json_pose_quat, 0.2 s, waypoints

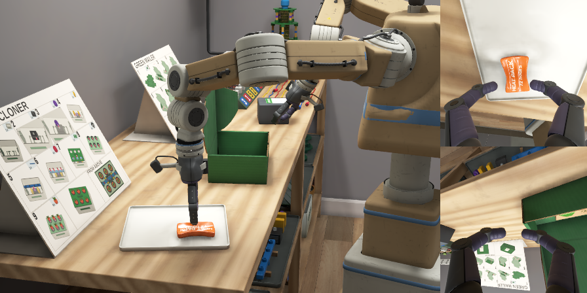R 431 -130 909, 55 -4 -84, 8 100 0, 24, tips 0 -20 130, 0 20 130. L 358 488 846, -4 -3 -100, 51 -86 1, 53, tips 0 35 134, 0 -34 134. Base. Camera -320 1594 1409, 46 -84 -29, -88 -48 0
{"right": {"position": [0.431, -0.130, 0.909], "rotation": [0.285, 0.036, 0.958, -0.011], "gripper": 0.024, "thumb": [0.000, -0.020, 0.130], "index": [0.000, 0.020, 0.130]}, "left": {"position": [0.358, 0.488, 0.846], "rotation": [0.010, 0.964, 0.265, -0.022], "gripper": 0.053, "thumb": [0.000, 0.035, 0.134], "index": [0.000, -0.034, 0.134]}, "base": [0.000, 0.000, 0.000]}

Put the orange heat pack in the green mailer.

{"left": {"position": [0.358, 0.485, 0.844], "rotation": [0.008, 0.963, 0.268, -0.020], "index": [0.000, -0.035, 0.134]}}
